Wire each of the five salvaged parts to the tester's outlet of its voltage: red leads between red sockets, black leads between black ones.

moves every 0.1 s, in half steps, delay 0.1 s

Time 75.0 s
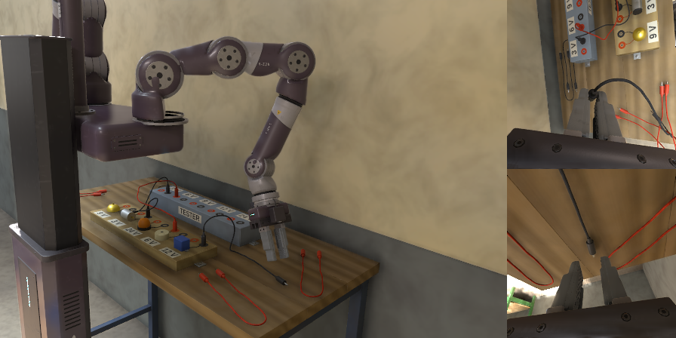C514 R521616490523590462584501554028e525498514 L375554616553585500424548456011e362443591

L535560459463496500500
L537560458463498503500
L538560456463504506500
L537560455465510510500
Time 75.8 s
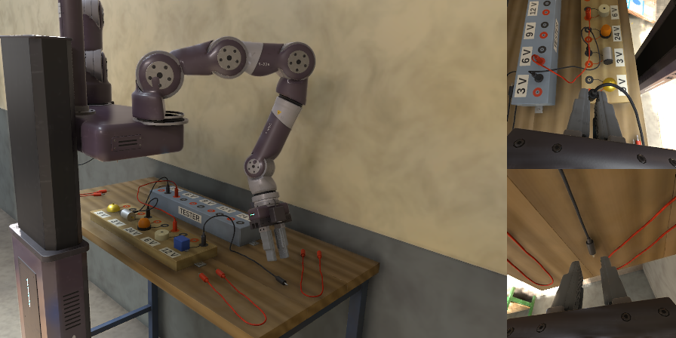C514 R521616490523590462584501554028e525498514 L391584598541577451417509445011e368474628

L509566492487518516500
L510544496493518510500
L510532499496518507500
L516526496499522504500
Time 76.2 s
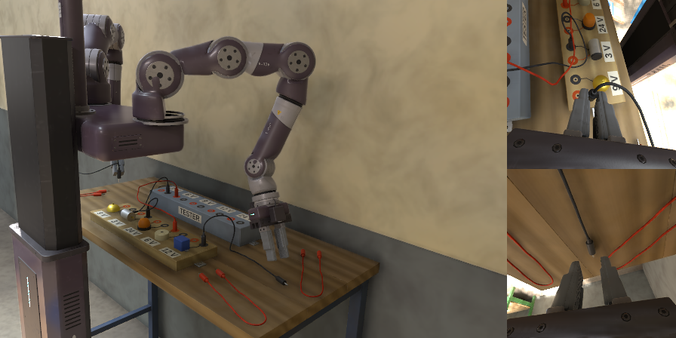C514 R521616490523590462584501554028e525498514 L393598596524575438410494457011e380487643

L524520496500528500500
L530512499501532496500
L535504501503534494500
L537500503504534493500
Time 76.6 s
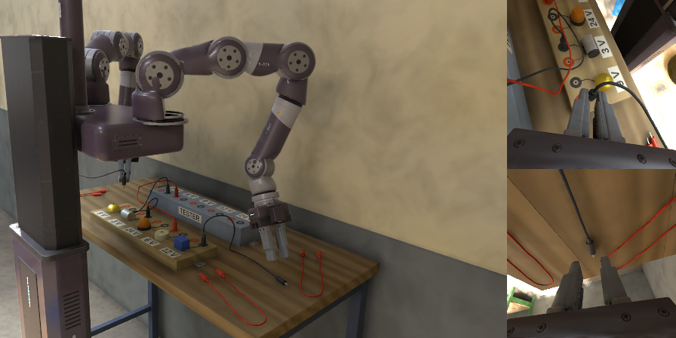C514 R521616490523589462584501554028e525498514 L399602596510575434403494478011e397490644

L533498501503530492500
L524496501501522493500
L516496501501512496500
L508498500501506496500
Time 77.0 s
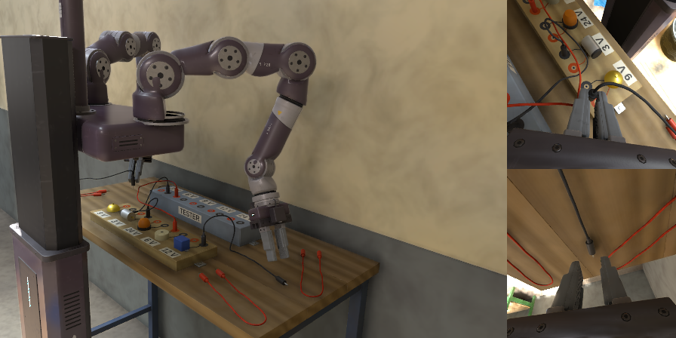C514 R521616490523590462584501554028e525498514 L405601597501576435400498497011e406489641

hold
hold
L496498482
L497500463501500501500
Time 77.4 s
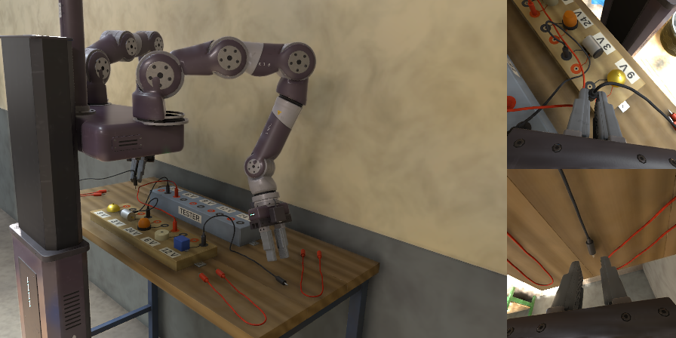C514 R521616490523590462584501554028e525498514 L407601597500576435400500499011e408489640

L499504456
L497512460503500500500
L497534475
L497554489
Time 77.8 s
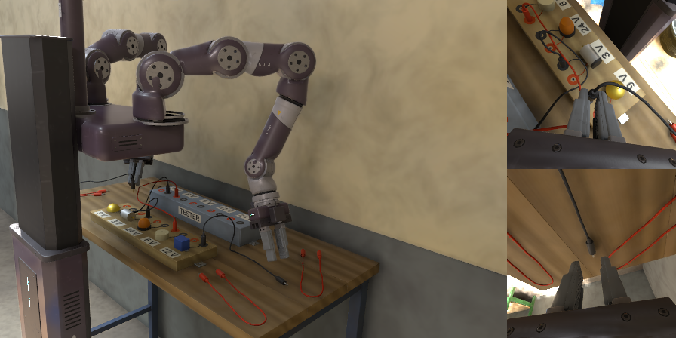C514 R521616490523590462584501554028e525498514 L407603589500577436400499499011e412491638

L497556497
L497548500
L497532500
L499518499
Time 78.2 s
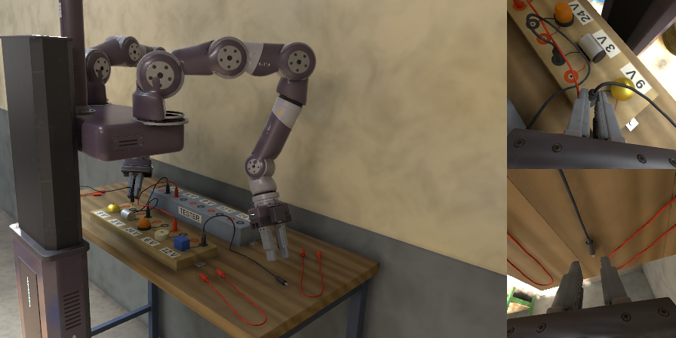C514 R521616490523590462584501554028e525498514 L406614587500577436400499499011e413503639

L499508499
hold
hold
hold
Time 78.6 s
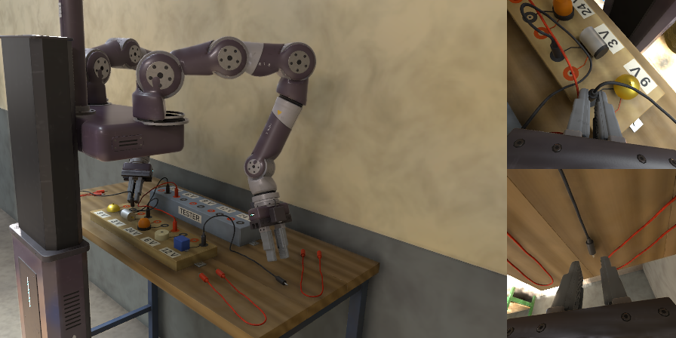C514 R521616490523590462584501554028e525498514 L406617587500577436400500499011e413505639

hold
hold
hold
hold
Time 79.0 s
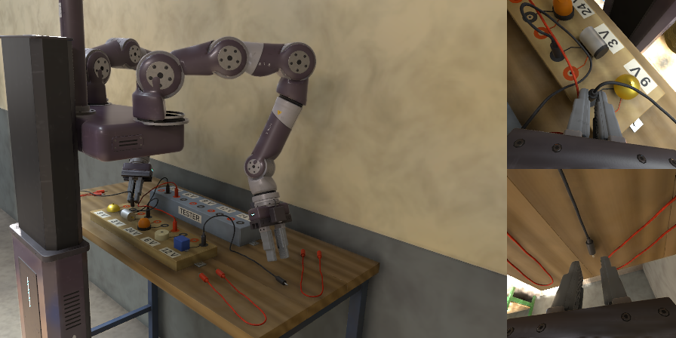C514 R521616490523590462584501554028e525498514 L406617587500577436400500499011e413505639

R501514496489500491493 L497506500
R506530492476498484500 L497516500
R504538490470498482500 L497522500
R503536492472498480500 L497522500
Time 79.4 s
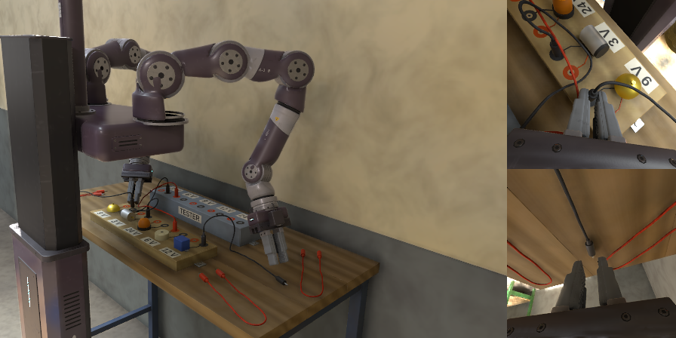C514 R522620489528585455584501554021e524505519 L406618587500577436400500499011e413507640

R501532493477498483500 L497520500
R500524494483498489500
R499516499490500493500 L497516500
R497510500496500496480 L497514500
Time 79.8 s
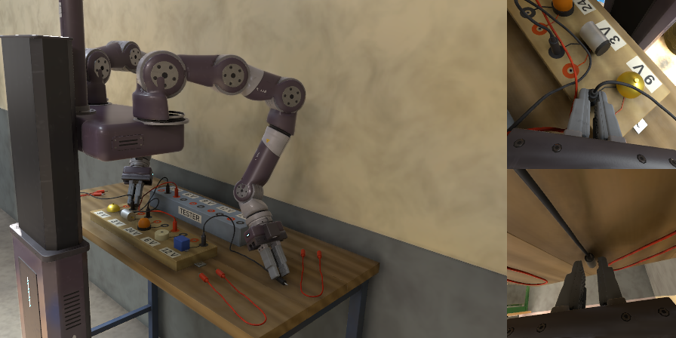C514 R523628487538571441583501555021e520521529 L407620587500576435400500499011e412509640

R497504500 L497510500
L497506500
hold
L497504500
